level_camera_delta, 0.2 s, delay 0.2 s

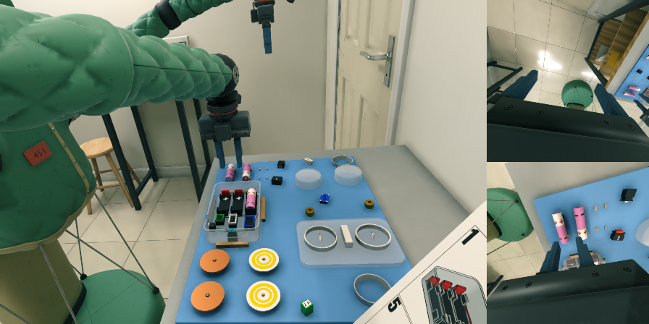R -69 342 633, 0 100 0, 100 0 -7, 31. L 63 144 1032, 0 100 0, -4 0 -100, 110. Base. Camera 402, -5 48 88, 99 11 0

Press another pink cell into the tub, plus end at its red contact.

R492504521501500500500 L500500498 B500500500
